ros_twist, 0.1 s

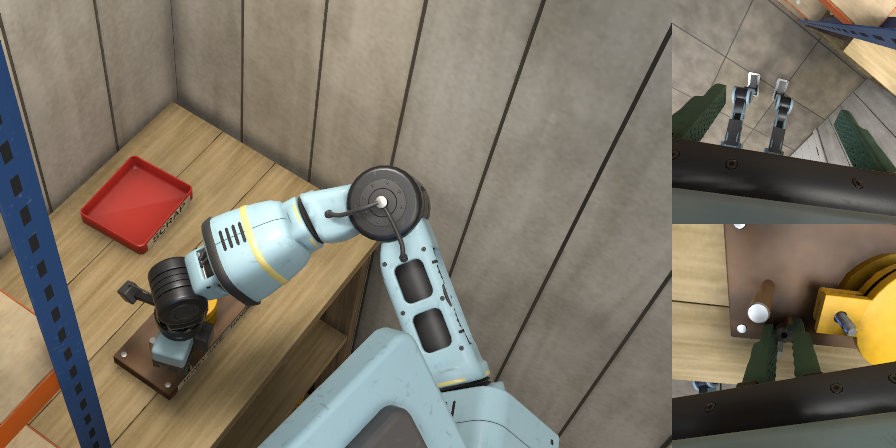R 499 -391 876, 1 0 -100, -3 -100 0, 16. L 430 -40 1075, 0 0 -100, 0 -100 0, 110. Base. Camera 238 244 2231, 6 -57 -82, -97 -21 8

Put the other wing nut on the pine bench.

right_twist: {linear: {x: 0.000, y: 0.002, z: -0.003}, angular: {x: 0.00, y: 0.00, z: 0.00}}
right_gripper: {position: 0.028}
left_twist: {linear: {x: 0.000, y: 0.000, z: 0.000}, angular: {x: 0.00, y: 0.00, z: 0.00}}
left_gripper: {position: 0.110}
cmd_vel: {linear: {x: 0.000, y: 0.000}, angular: {z: 0.00}}
